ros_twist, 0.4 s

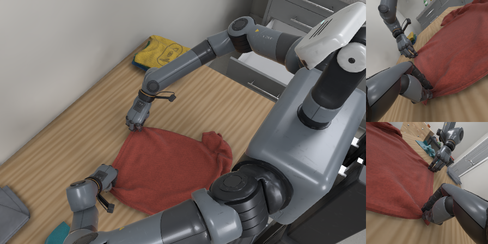R 565 -19 797, 9 5 -99, -4 100 4, 0, tips 14 38 124, 24 49 124, 6 52 125, -13 48 121. L 495 225 798, 8 -5 -100, -23 97 -6, 0, tips 15 -35 124, 24 -49 125, 6 -51 125, -13 -48 121. Base. Camera 79 460 1864, 28 -47 -83, -82 -57 4

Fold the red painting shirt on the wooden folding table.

right_twist: {linear: {x: -0.001, y: -0.002, z: 0.041}, angular: {x: 0.00, y: 0.05, z: -0.03}}
right_gripper: {position: 0.000}
right_thumb: {thumb_x: 0.000, thumb_y: 0.000, thumb_z: 0.000}
right_index: {index_x: 0.000, index_y: 0.000, index_z: 0.000}
right_middle: {middle_x: 0.000, middle_y: 0.000, middle_z: 0.000}
right_ring: {ring_x: 0.000, ring_y: 0.000, ring_z: 0.000}
left_twist: {linear: {x: 0.000, y: 0.002, z: 0.037}, angular: {x: 0.00, y: 0.02, z: -0.03}}
left_gripper: {position: 0.000}
left_thumb: {thumb_x: 0.000, thumb_y: 0.000, thumb_z: 0.000}
left_index: {index_x: 0.000, index_y: 0.000, index_z: 0.000}
left_middle: {middle_x: 0.000, middle_y: 0.000, middle_z: 0.000}
left_ring: {ring_x: 0.000, ring_y: 0.000, ring_z: 0.000}
cmd_vel: {linear: {x: 0.000, y: 0.000}, angular: {z: 0.000}}
